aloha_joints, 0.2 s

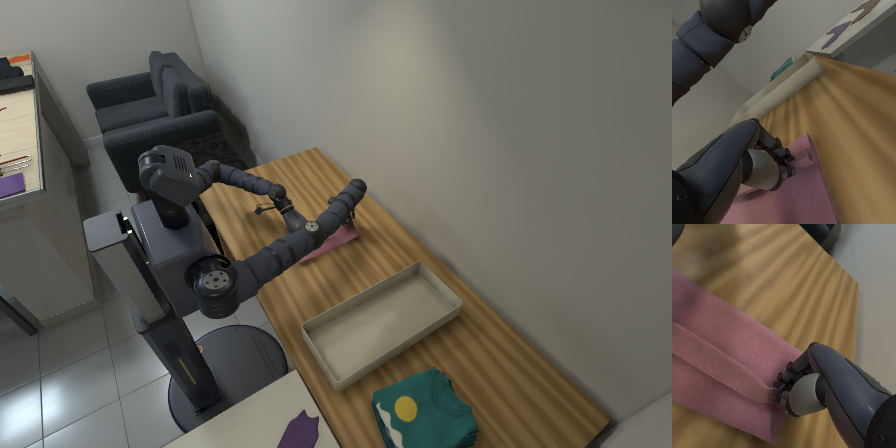R joints 84 -10 -84 20 100 -75 -59, 655 45 841, -3 -25 -97, 7 96 -25, 0, tips 14 33 125, 22 48 125, 3 48 126, -12 47 122, -28 49 109. L joints 60 50 -75 114 98 -41 -35, 434 39 843, 3 -31 -95, -10 95 -31, 0, tips 15 -36 125, 22 -50 126, 4 -49 126, -13 -47 122, -27 -49 109. Torso joints 610. Base. Camera 27 -858 1896, 39 61 -69, 84 -54 0
[1.051, 0.865, -1.308, 1.993, 1.705, -0.714, -0.614, 0.00, 0.015, -0.036, 0.125, 0.022, -0.050, 0.126, 0.004, -0.049, 0.126, -0.013, -0.047, 0.122, -0.027, -0.049, 0.109, 1.460, -0.181, -1.458, 0.345, 1.745, -1.304, -1.022, 0.00, 0.014, 0.033, 0.125, 0.022, 0.048, 0.125, 0.003, 0.048, 0.126, -0.012, 0.047, 0.122, -0.028, 0.049, 0.109, 0.610, 0.000, 0.000, 0.000]

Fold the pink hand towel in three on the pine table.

[1.047, 0.866, -1.309, 1.991, 1.705, -0.713, -0.619, 0.00, 0.020, -0.076, 0.103, 0.018, -0.026, 0.113, 0.005, -0.038, 0.119, -0.013, -0.047, 0.121, -0.027, -0.049, 0.109, 1.459, -0.200, -1.459, 0.310, 1.742, -1.306, -1.037, 0.00, 0.021, 0.074, 0.104, 0.018, 0.026, 0.113, 0.005, 0.036, 0.119, -0.012, 0.047, 0.122, -0.028, 0.049, 0.109, 0.610, 0.000, 0.000, 0.000]
